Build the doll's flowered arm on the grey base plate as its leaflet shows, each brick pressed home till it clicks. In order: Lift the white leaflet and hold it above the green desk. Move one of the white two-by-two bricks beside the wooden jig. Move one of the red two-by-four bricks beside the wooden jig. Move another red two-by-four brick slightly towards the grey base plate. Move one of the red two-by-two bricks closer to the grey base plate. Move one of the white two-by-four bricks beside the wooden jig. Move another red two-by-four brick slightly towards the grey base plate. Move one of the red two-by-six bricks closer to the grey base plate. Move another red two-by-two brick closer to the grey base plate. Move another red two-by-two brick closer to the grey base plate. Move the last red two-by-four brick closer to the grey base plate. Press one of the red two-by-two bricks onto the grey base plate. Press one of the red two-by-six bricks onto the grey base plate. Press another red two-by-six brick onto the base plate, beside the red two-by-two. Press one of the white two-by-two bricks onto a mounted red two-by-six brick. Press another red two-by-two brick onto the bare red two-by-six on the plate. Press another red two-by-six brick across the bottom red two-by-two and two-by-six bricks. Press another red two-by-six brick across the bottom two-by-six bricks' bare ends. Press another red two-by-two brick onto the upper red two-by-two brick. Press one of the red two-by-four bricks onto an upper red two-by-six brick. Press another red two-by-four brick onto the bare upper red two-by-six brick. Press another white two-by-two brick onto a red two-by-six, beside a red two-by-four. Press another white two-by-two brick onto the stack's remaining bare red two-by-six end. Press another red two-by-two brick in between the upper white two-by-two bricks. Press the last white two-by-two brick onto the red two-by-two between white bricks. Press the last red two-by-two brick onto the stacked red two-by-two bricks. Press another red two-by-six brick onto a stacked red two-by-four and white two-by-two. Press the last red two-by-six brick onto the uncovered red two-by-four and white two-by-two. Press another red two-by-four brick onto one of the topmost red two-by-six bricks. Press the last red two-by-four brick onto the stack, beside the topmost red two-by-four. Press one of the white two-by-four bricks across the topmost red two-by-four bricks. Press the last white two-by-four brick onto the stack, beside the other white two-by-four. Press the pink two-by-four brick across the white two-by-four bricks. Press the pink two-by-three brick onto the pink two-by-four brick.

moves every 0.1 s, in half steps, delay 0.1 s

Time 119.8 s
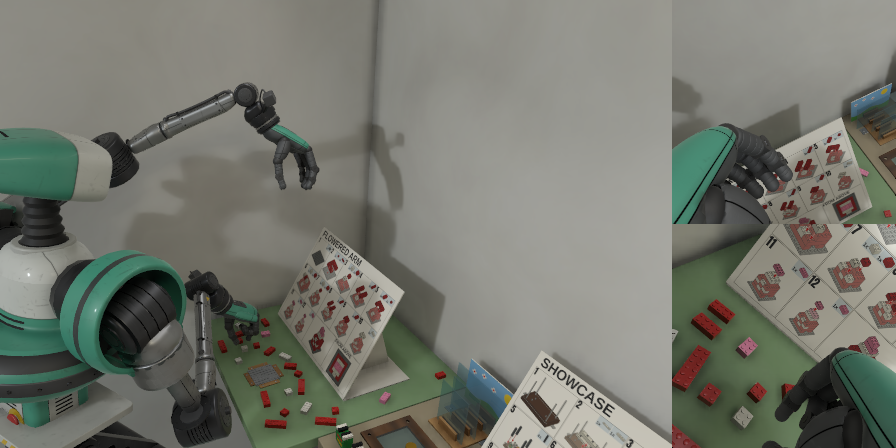C522 R449708547501600500587499550009t515530624i516564625m506543574r490540566l479539559e442687455 L481595538505594465409490460045t515483624i521423625m504423625r487423622l472420609e380584533

R524518526500520500500i499500500
R510512511501510498500
R503504502
hold
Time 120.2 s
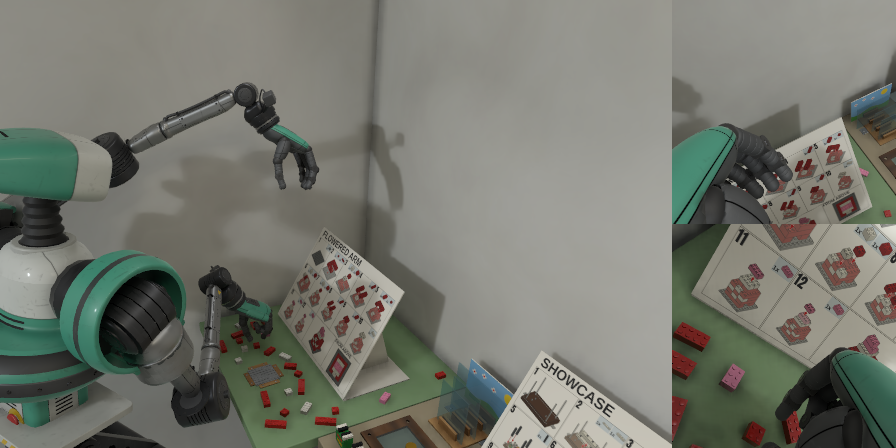C522 R456711554501600500594499535010t515529624i515565625m506543575r490540566l479539559e440684462 L481595538505594465409490460045t515483624i521423625m504423625r487423622l472420609e380584533

hold
R497504510500502500500
R492508516
R493514515
